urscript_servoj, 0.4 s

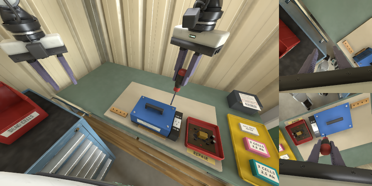R joints 130 23 -112 87 -54 89 101, 460 -105 278, 0 0 -100, 70 72 0, 29. L joints 119 67 -94 106 -73 108 83, 400 350 256, 0 0 -100, 68 -74 0, 53. Torso joints 375. Base. Head 8 45. Camera 150 11 497, 70 10 -71, 14 -99 0
servoj([2.2627, 0.4001, -1.9481, 1.5155, -0.9431, 1.5537, 1.7563]) # right
rq_move(198) # right
servoj([2.0733, 1.1738, -1.6457, 1.8415, -1.2732, 1.8878, 1.4498]) # left
rq_move(148) # left
set_torso([0.375])
set_base([0.000, 0.000, 0.0000])
set_head([0.1383, 0.7869])

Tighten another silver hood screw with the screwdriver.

servoj([2.1505, 0.3415, -1.8005, 1.4341, -1.0358, 1.6319, 0.9842]) # right
rq_move(255) # right
servoj([2.0726, 1.1745, -1.6459, 1.8429, -1.2737, 1.8866, 1.4500]) # left
set_base([0.000, 0.000, -0.0003])
